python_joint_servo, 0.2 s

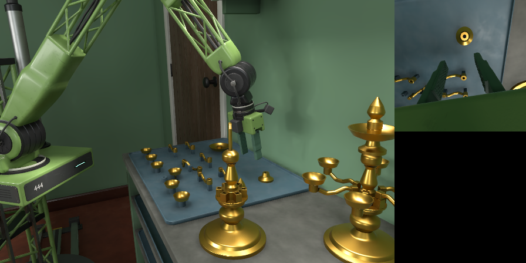R joints -8 37 108 15 27 -53, 837 134 853, 13 14 -98, 74 -68 0, 55. Torso joints 538. Base. Camera 963 -765 1170, -31 92 -25, 95 30 -5
arm.servo_j([-0.134, 0.645, 1.889, 0.267, 0.474, -0.926])
arm.gripper.move(0.055)
torso.move(0.538)
base.move(0.000, 0.000, 0.000)

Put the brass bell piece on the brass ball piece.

arm.servo_j([-0.150, 0.705, 1.820, 0.252, 0.487, -0.915])
